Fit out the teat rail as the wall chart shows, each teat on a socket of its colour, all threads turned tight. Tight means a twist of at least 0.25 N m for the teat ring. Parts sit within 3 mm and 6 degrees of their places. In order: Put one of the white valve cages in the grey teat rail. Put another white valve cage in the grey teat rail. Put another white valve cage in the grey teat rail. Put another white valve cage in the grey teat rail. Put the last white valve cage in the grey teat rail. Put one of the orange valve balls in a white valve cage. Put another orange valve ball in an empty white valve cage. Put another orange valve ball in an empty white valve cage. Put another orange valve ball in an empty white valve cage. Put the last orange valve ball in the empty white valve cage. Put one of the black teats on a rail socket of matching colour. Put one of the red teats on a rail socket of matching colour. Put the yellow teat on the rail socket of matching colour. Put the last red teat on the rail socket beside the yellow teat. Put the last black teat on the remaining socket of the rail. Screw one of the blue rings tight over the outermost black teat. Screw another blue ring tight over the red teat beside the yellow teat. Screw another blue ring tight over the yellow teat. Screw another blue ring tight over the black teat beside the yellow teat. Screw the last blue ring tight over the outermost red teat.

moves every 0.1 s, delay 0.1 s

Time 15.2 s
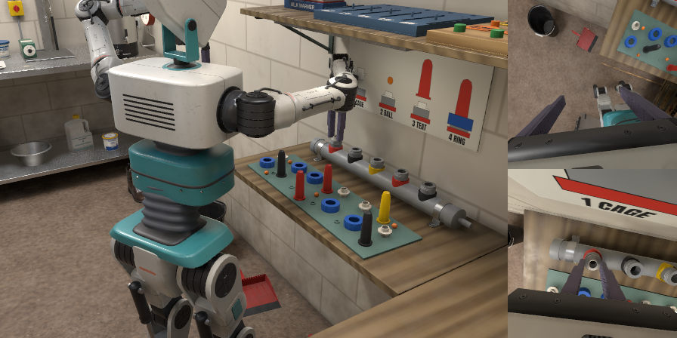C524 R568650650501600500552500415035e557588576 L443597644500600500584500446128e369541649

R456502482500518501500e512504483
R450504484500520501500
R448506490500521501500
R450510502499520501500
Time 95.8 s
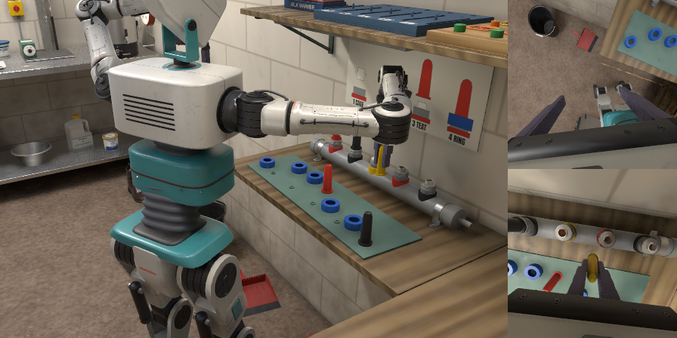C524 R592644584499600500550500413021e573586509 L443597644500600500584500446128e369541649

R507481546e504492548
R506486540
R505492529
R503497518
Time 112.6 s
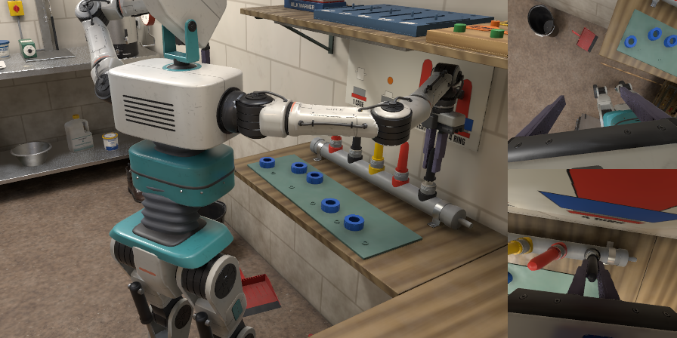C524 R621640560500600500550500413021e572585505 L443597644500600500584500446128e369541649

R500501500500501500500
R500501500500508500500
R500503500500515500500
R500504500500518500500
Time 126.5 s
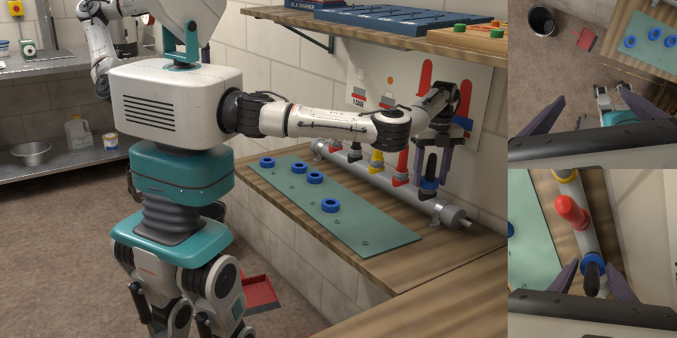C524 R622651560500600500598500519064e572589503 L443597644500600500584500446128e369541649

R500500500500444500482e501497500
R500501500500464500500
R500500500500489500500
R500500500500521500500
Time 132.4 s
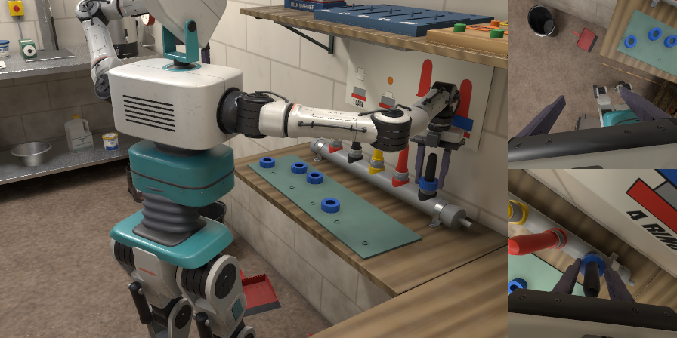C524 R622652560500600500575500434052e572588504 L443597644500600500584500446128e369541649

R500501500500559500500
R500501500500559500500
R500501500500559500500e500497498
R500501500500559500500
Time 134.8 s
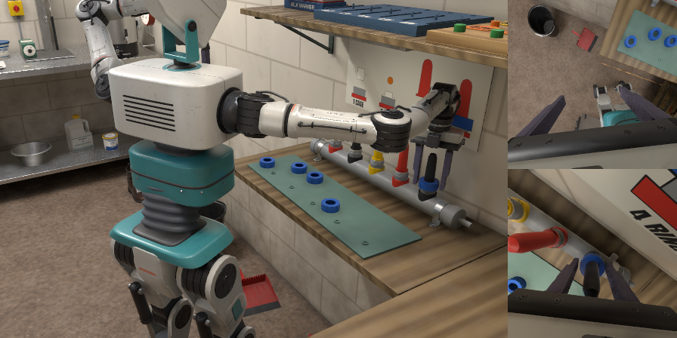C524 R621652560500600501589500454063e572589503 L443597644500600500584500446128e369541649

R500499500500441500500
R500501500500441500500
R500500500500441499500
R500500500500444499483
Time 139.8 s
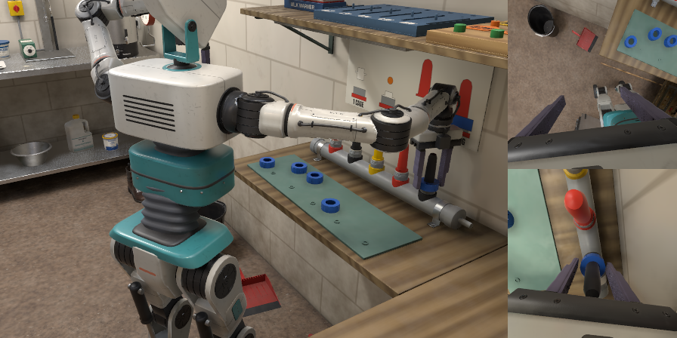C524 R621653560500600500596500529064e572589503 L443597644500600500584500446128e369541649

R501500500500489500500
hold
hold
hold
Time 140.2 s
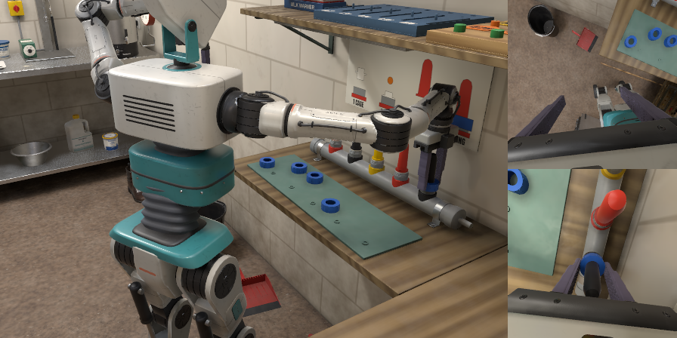C524 R622653560500600500584500555052e572589503 L443597644500600500584500446128e369541649

R499500500500504500500
R499500500500524500500
R499500500500546500500
R499500500500556500500
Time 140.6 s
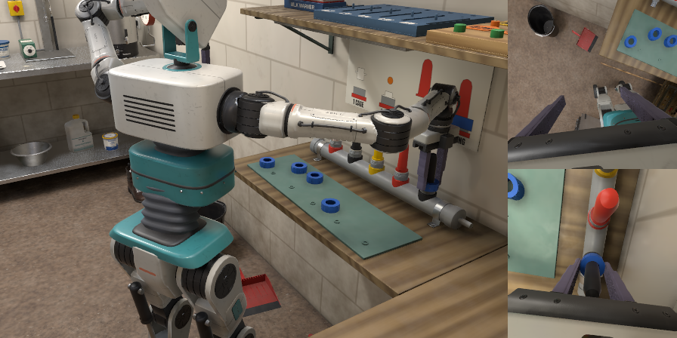C524 R622653560500600500591500541052e572589503 L443597644500600500584500446128e369541649

R499500500500557501500e501497500
R500500500500557501500
R500500500500557500500
R500500500500558500500
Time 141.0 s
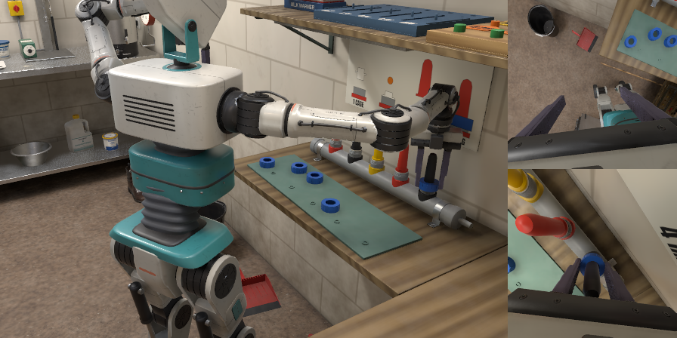C524 R622653560500600500595500469052e572588503 L443597644500600500584500446128e369541649

R500500500501558500500
R500500500501557500500
R500500500501557500500
R500500500501558500500
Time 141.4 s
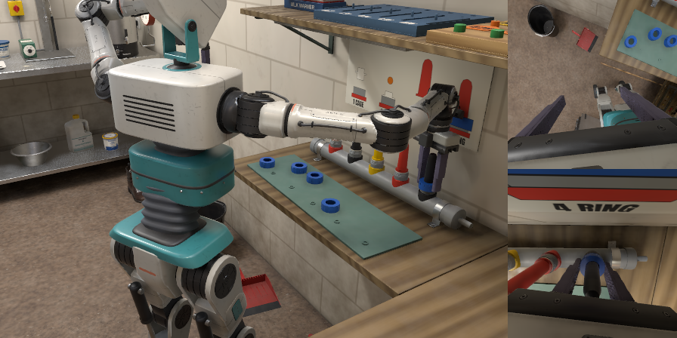C524 R621653560500600500527499404052e572589503 L443597644500600500584500446128e369541649

R500500500501556500500
R500500500501546500500e500497498
R500500500501536500500
R500500500501526500500
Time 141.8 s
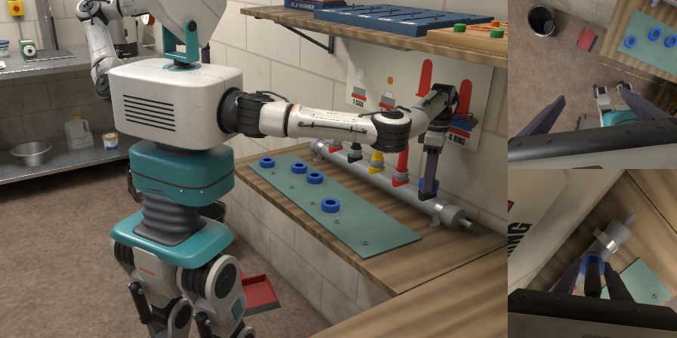C524 R621653560500600499450499413052e572589504 L443596644500600500584500446128e369541649

R500500500501518500500
R500499499501513499500
R500499499500510499500
R500499499500507500500
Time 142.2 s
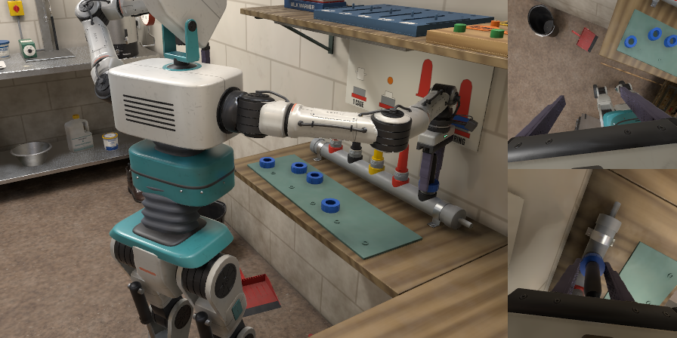C524 R621653560500600500428500430053e572589503 L443597644500600500584500446128e369541649

hold
hold
R500499499500502500514
hold
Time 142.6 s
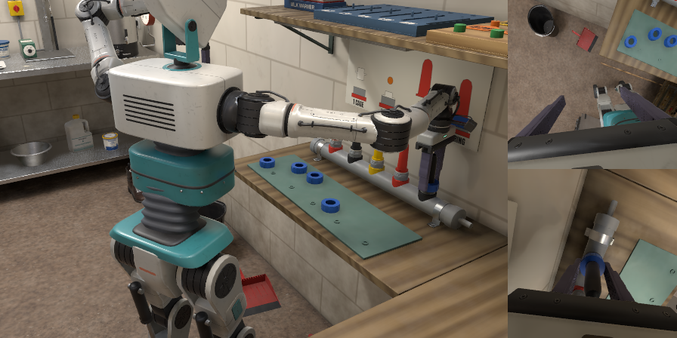C524 R621653560500600500425500433052e572589503 L443597644500600500584500446128e369541649

hold
hold
hold
hold
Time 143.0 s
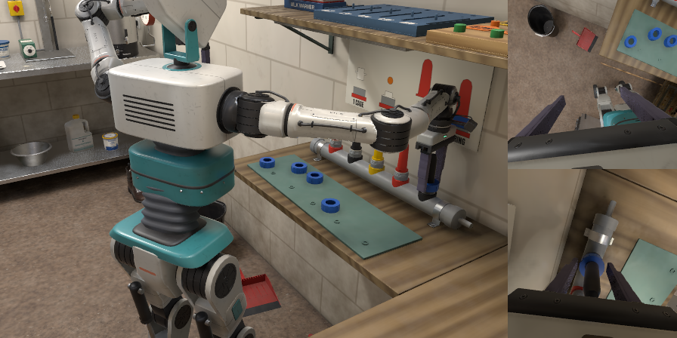C524 R621653559500600500425500434066e572589503 L443596644500600500584500446128e369541649

R500499501500491500500
R500496500500475500500
R497491500500469500500
R493486501500473500500
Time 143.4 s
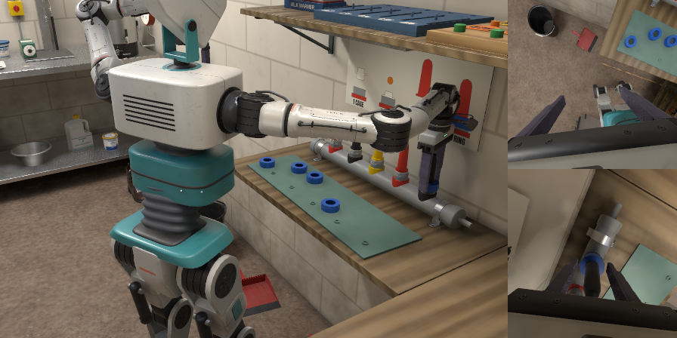C524 R621652560500600500437500422066e572589503 L443597644500600500584500446128e369541649

R482486502500476500500
R468491503500475500500
R457498505500473500500
R452504505499471500500
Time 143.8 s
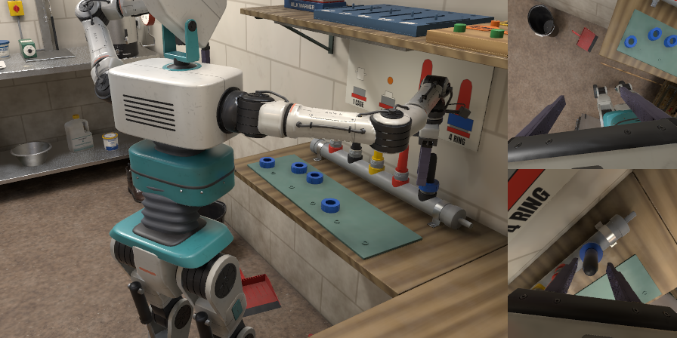C524 R613647560500600500473501404066e570587499 L443597644500600500584500446128e369541649

R451509506499469501500
R451511506500467501500
R451513505500467501500
R451514505500467501500
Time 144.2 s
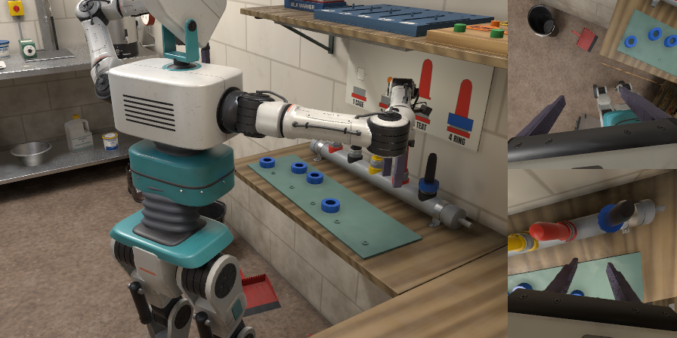C524 R592650562501600500520500402066e567587491 L443597644500600500584500446128e369541649

R451515505500468501500
R451515505500469501500
R453516505500471501500
R454517505500473501500
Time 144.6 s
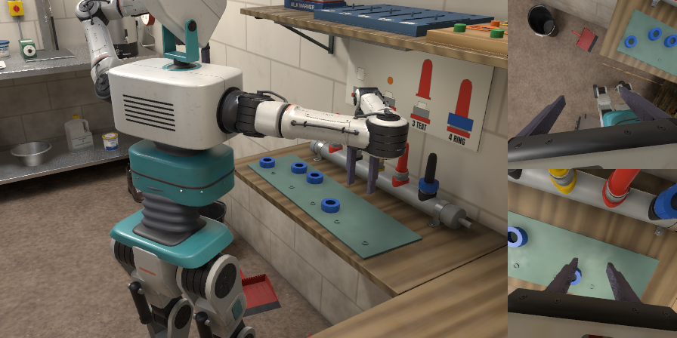C524 R573655564501600500559499419066e566586489 L443597644500600500584500446128e369541649

R461516504500477501500
R472514503500482501500
R484510502500489501500
R494505501500495501500
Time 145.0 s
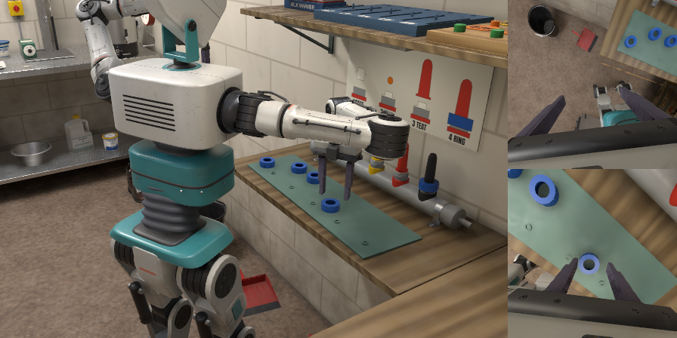C524 R554663565501600500587499450066e567588492 L443597644500600500584500446128e369541649

hold
hold
R500506498
R500513496
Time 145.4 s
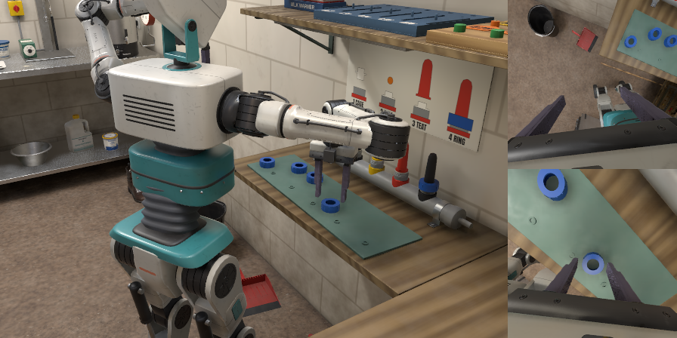C524 R552664566500600500589500454066e567589492 L443597644500600500584500446128e369541649

R500516496
R500515498500500499480
R500509500
R500503500500500500500
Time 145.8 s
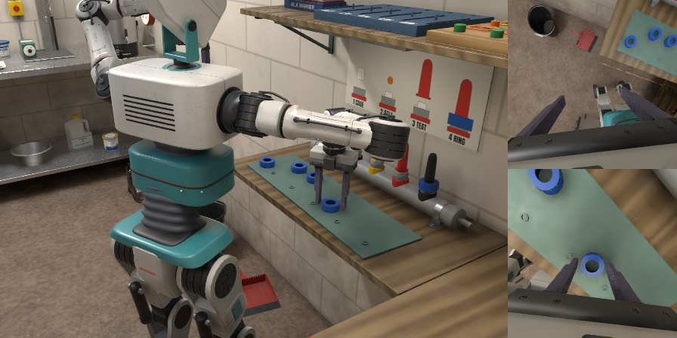C524 R552671564500600500589500454066e567589492 L443597644500600500584500446128e369541649

hold
hold
hold
R500498500500499500500
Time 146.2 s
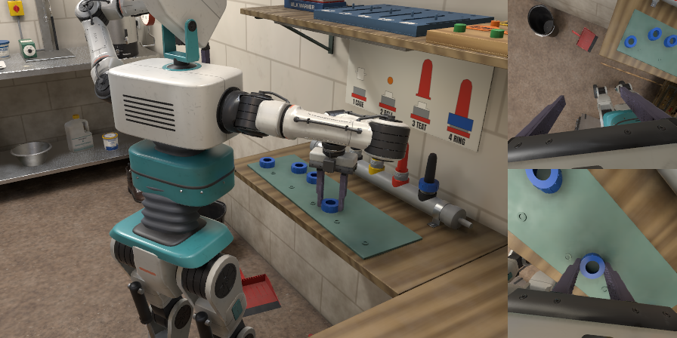C524 R552671564500600500589500454053e567589492 L443597644500600500584500446128e369541649

R500487500500493500500
R501474500500486500500
R502461500500482500500
R503452501500479500500
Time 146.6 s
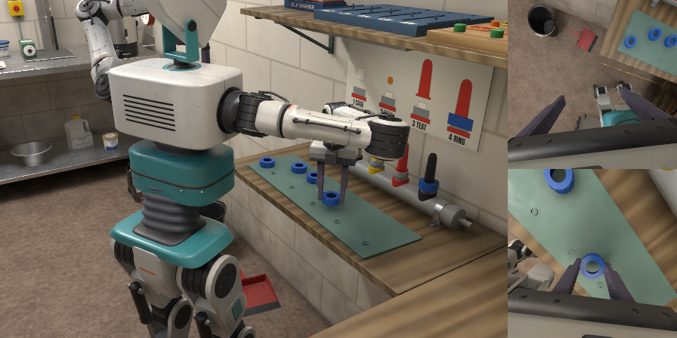C524 R553666564500600500593500464053e567588491 L443597644500600500584500446128e369541649

R506448502499477500500
R510447502499475500500
R515448503499474500500
R521451504500473500500
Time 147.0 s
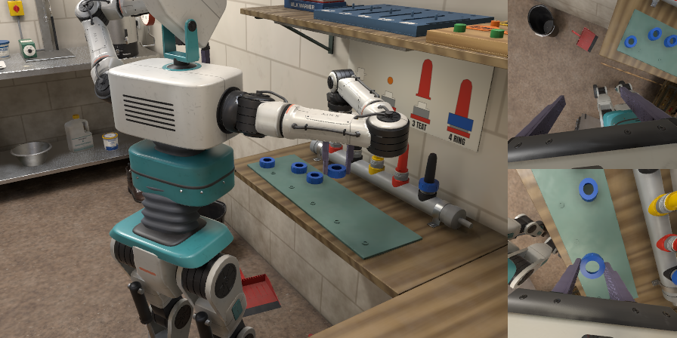C524 R555643565500600500600500498053e567586491 L443597644500600500584500446128e369541649

R531459506500472500500
R540469508499473500500
R547483511499473500500
R552494513500474499500
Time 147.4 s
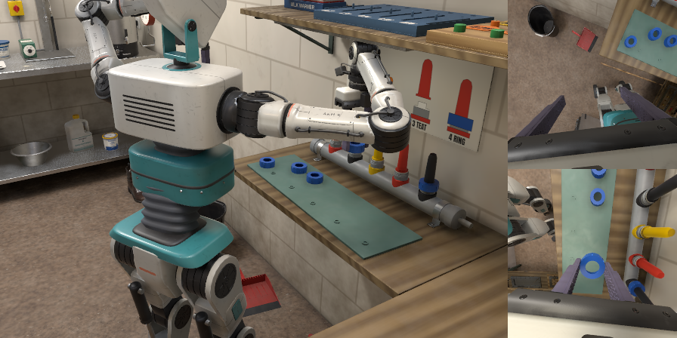C524 R570624568499600500590501543053e570586498 L443597644500600500584500446128e369541649

R554499514500475498500e507499520 Le500500500
R553501516500477498500
R552501518500479498500
R550501519500482499500
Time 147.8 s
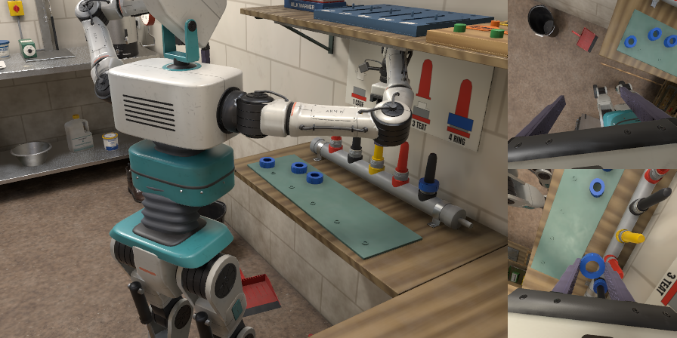C524 R593623575499600500569501573053e573586508 L443597644500600500584500446128e369541649

R540501517501488499500
R528501513500494498500
R515501507
R506501503
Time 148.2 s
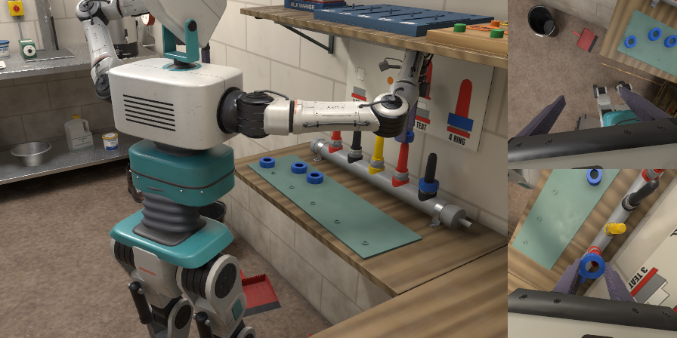C524 R608623582499600500556501583053e575585520 L443597644500600500584500446128e369541649

hold
hold
R501510501
R501521501
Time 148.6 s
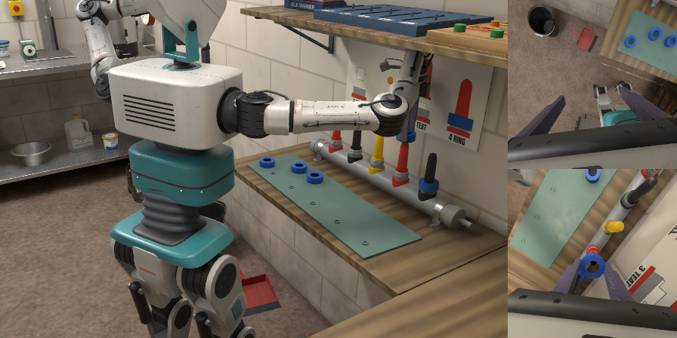C524 R608624582500600500556500583053e575585522 L443597644500600500584500446128e369541649

R501530500
R501535500501500500500
R500536500
R500533500
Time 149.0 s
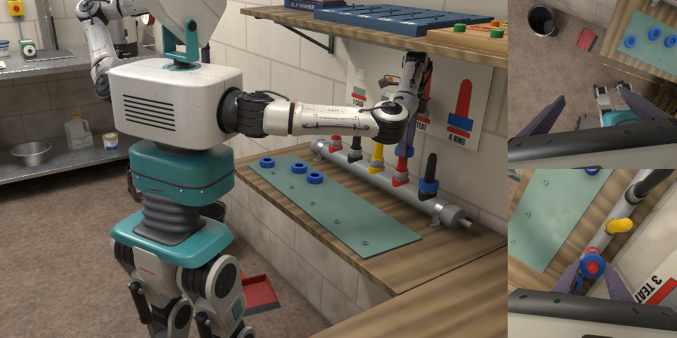C524 R609638582500600500556500583053e575589519 L443597644500600500584500446128e369541649

R500526501
R500518501
R500514500e500500498
R500512499
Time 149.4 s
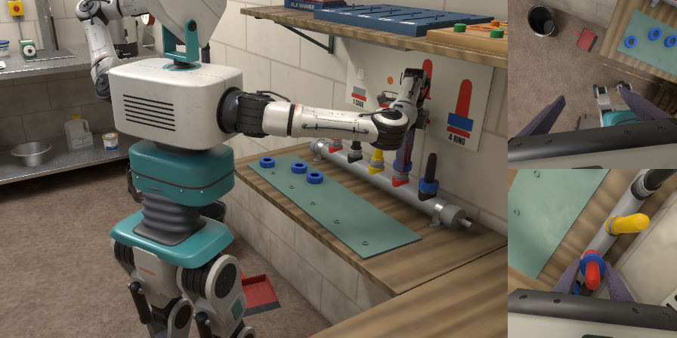C524 R609648583500600500556500583053e574593517 L443597644500600500584500446128e369541649

R500506500
R500502500
hold
hold
R500501500500525500500
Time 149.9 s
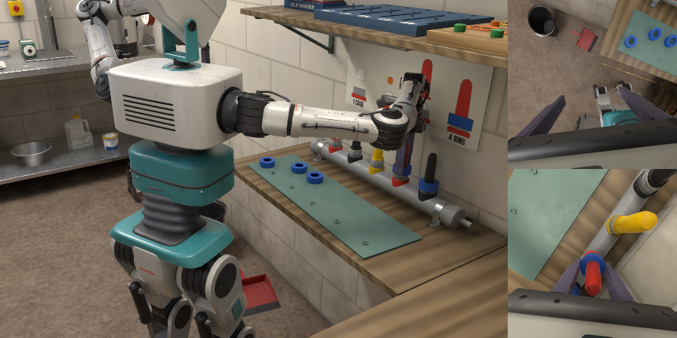C524 R609651582500600500556500583053e574592516 L443597644500600500584500446128e369541649

R500501500500550500500
R500501500500558500500
R500501500500559500500
R500501501500559500500
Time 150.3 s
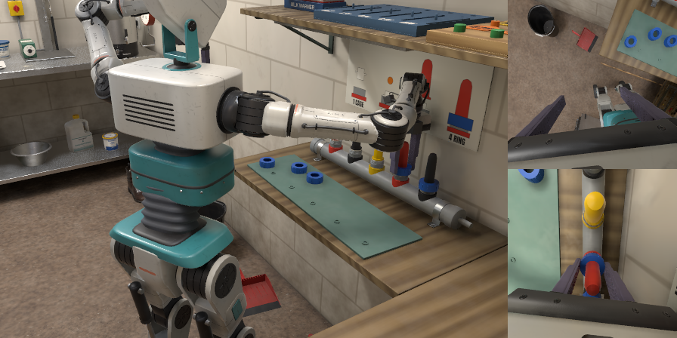C524 R609651582500600500593500537053e574593516 L443597644500600500584500446128e369541649

R501501501500559500500e500498500
R501501501501559500500
R501501501501559500500
R501501501500559500500
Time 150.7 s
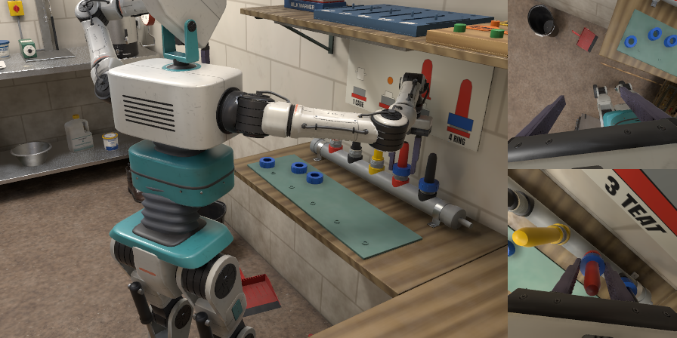C524 R609651582500600500581500442053e574593516 L443597644500600500584500446128e369541649

R501501501500560500500
R501501501501560500500
R502501500501559500500
R502501500501559500500e501498501
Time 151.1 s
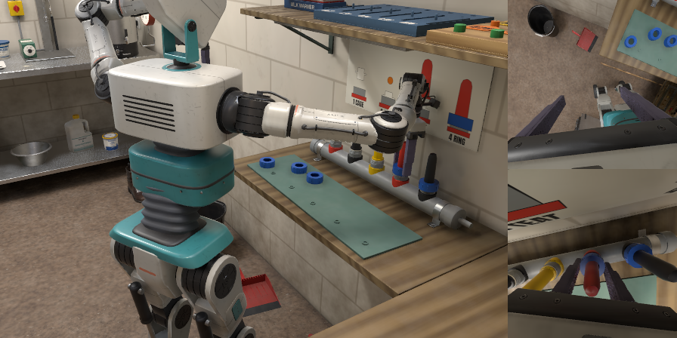C524 R608651582500600500505500400053e574594517 L443597644500600500584500446128e369541649

R502501500501559500500
R502501500501560500500
R502501500500560500500
R502501500500559500500
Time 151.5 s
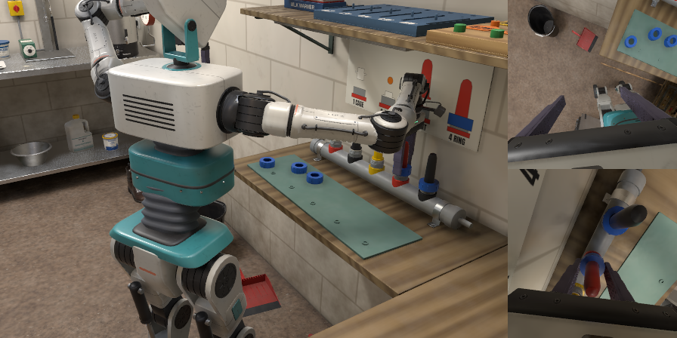C524 R608651583499600500425500434053e574595517 L443597644500600500584500446128e369541649

R502501499500555499511
R501501499500536499500e500499498
R501501499500511500500
R501501499500480500500
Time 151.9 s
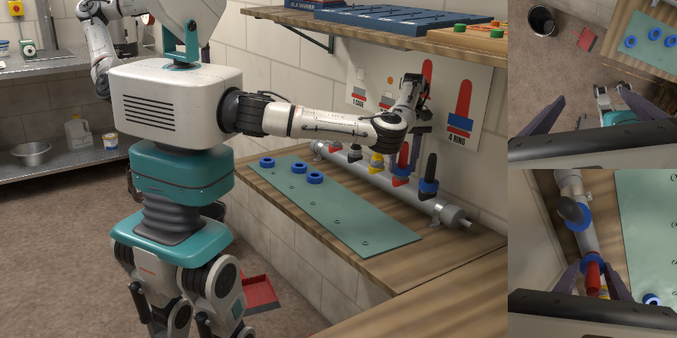C524 R609651583500600500400500492056e574595517 L443597644500600500584500446128e369541649

R501500500500454499500
R500499501500442499500
R500500501500440500500
R500500500500441500500e500496498
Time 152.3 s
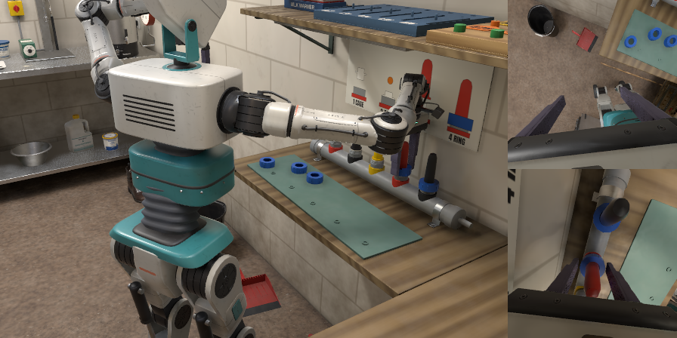C524 R609651583500600500427500431064e574595517 L443597644500600500584500446128e369541649

R500500500500441500500
R500499500500441500500
R500500500500441500500
R500500500500441500500
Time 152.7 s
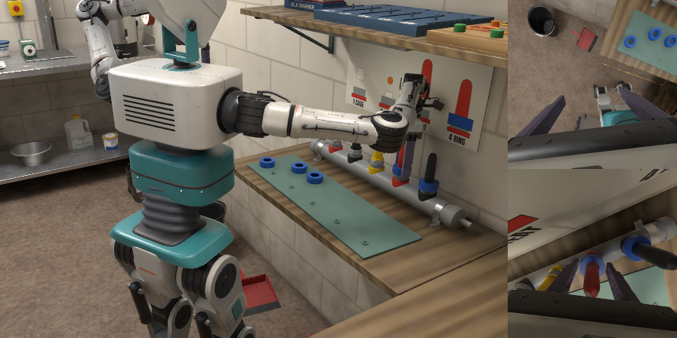C524 R609651583500600500508500400064e574594517 L443597644500600500584500446128e369541649

R500500500499441500500
R500501500499441500500e500497500
R500500500500441500500
R500499500500441500500
